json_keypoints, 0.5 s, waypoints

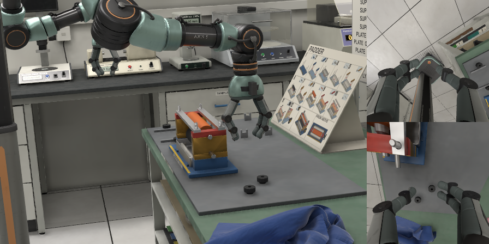R 403 -516 949, 0 0 -100, 99 -15 0, 42, tips 0 -33 145, 12 27 146, -12 27 146. L 380 333 1017, 0 0 -100, 59 -81 0, 32, tips 0 25 146, 12 -24 147, -12 -24 147. Base. Camera -439 -1730 1332, 47 85 -23, 87 -49 -5
{"right": {"points": [402.7, -516.2, 1069.3, 372.2, -511.4, 949.3, 433.9, -521.0, 949.4], "thumb": [0.0, -32.5, 145.2], "index": [11.5, 27.3, 146.0], "middle": [-11.5, 26.7, 146.5]}, "left": {"points": [380.2, 332.6, 1137.5, 395.5, 311.5, 1017.4, 364.8, 353.9, 1017.5], "thumb": [0.0, 25.2, 145.8], "index": [11.5, -24.5, 146.8], "middle": [-11.5, -24.1, 146.6]}, "base": [0.0, 0.0, 0.000]}

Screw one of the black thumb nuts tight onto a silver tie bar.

{"right": {"points": [404.0, -516.8, 1068.4, 373.2, -511.9, 948.4, 434.9, -521.5, 948.4], "thumb": [0.0, -30.5, 145.1], "index": [11.5, 29.3, 146.0], "middle": [-11.5, 29.1, 146.4]}, "left": {"points": [381.7, 331.8, 1137.2, 396.9, 310.9, 1017.2, 366.2, 353.2, 1017.3], "thumb": [0.0, 25.2, 145.9], "index": [11.5, -25.1, 146.8], "middle": [-11.5, -24.2, 146.6]}, "base": [18.1, -31.3, -0.140]}
